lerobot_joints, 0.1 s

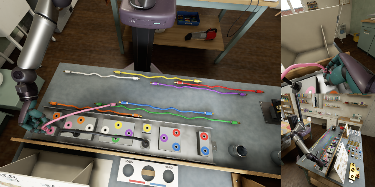R joints 62 90 56 48 -1 28 -20, 706 -344 935, 38 61 -70, 84 -54 0, 3, tips 15 34 124, 16 58 125, 6 46 63, -10 43 55, -22 42 50. Torso joints 802. Base. Camera 747 75 1506, -41 -4 -91, -12 99 1
{"j1.pos": 62.0, "j2.pos": 90.0, "j3.pos": 55.6, "j4.pos": 47.9, "j5.pos": -1.0, "j6.pos": 28.2, "j7.pos": -20.1, "grip.pos": 3, "thumb_x.pos": 15.1, "thumb_y.pos": 33.9, "thumb_z.pos": 123.8, "index_x.pos": 16.4, "index_y.pos": 57.7, "index_z.pos": 124.7, "middle_x.pos": 6.2, "middle_y.pos": 45.5, "middle_z.pos": 62.6, "ring_x.pos": -9.8, "ring_y.pos": 43.2, "ring_z.pos": 55.1, "little_x.pos": -21.9, "little_y.pos": 42.3, "little_z.pos": 50.3, "t1.pos": 801.7, "forward.pos": 0.0, "left.pos": 0.0, "turn_left.pos": 0.0}

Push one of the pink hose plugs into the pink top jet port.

{"j1.pos": 62.3, "j2.pos": 88.8, "j3.pos": 55.2, "j4.pos": 48.8, "j5.pos": -0.9, "j6.pos": 28.2, "j7.pos": -19.2, "grip.pos": 0, "thumb_x.pos": 20.1, "thumb_y.pos": 66.9, "thumb_z.pos": 107.8, "index_x.pos": 22.4, "index_y.pos": 28.7, "index_z.pos": 109.7, "middle_x.pos": 6.2, "middle_y.pos": 45.5, "middle_z.pos": 62.8, "ring_x.pos": -9.9, "ring_y.pos": 43.3, "ring_z.pos": 55.0, "little_x.pos": -22.2, "little_y.pos": 42.6, "little_z.pos": 50.4, "t1.pos": 801.8, "forward.pos": 0.1, "left.pos": 0.0, "turn_left.pos": 0.0}
